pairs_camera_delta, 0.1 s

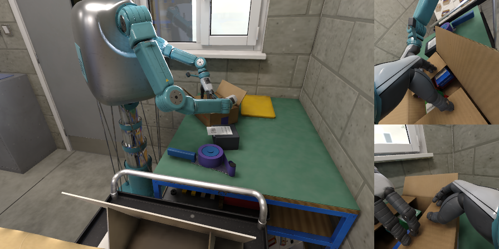R 213 -120 1165, -19 12 97, 88 -41 23, 30, tips 15 24 124, 21 69 125, 4 69 125. L 114 -134 1203, 3 87 50, -39 -45 80, 96, tips 16 10 123, 21 -104 125, 4 -107 125. Base. Camera 1409, -3 -87 -49

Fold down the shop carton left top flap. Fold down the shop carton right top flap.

R: position x=+1 y=-2 z=-2 rotation rx=-0.1 ry=+0.1 rz=-0.2 grip=+2 thumb thumb_x=-4 thumb_y=-2 thumb_z=+0 index index_x=+0 index_y=+0 index_z=+0 middle middle_x=+0 middle_y=+0 middle_z=+0 | L: position x=+0 y=+0 z=+0 rotation rx=-0.4 ry=+0.0 rz=-0.1 grip=-1 thumb thumb_x=+1 thumb_y=-2 thumb_z=+0 index index_x=+0 index_y=-2 index_z=-1 middle middle_x=+0 middle_y=+1 middle_z=-1
